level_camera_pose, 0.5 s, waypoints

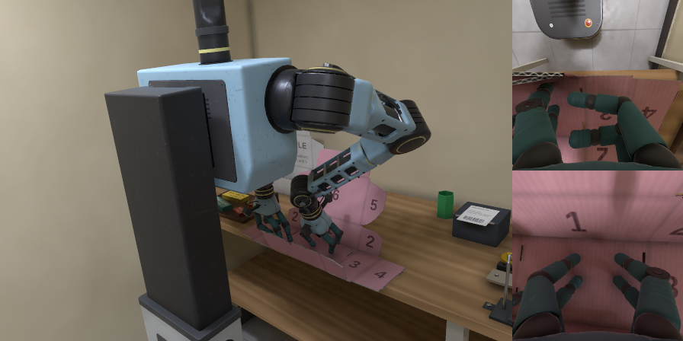R 144 582 1064, 28 89 37, 73 6 -68, 45, tips 19 -31 131, 19 31 131, -19 31 131, -19 -31 131. L -13 585 1147, 4 100 3, -68 0 74, 28, tips 19 -24 104, 19 -69 130, -19 -66 131, -19 -22 85. Base. Camera 1410, -3 31 95, 100 10 0
R536646516528589537573506432045t500500500i500500500m500500500r500500500 L497646537504600503432500574028t500500500i500500500m500500500r500500500 B500500500

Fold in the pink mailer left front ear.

R537649516526588540573509432046i500501500m500507503 L497646539504600503433500574020i500509504
